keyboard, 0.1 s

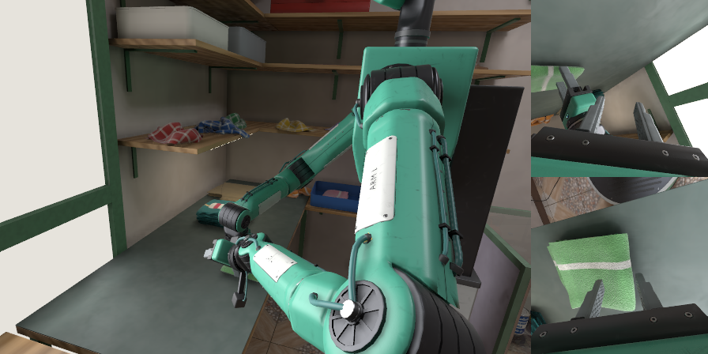R -52 547 833, 9 95 29, -27 30 -91, 48. L -103 421 675, -53 48 70, -82 -50 -28, 46. Base. Camera 1387, 1 28 96, 100 -5 0

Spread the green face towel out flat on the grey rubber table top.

R> f4 w1
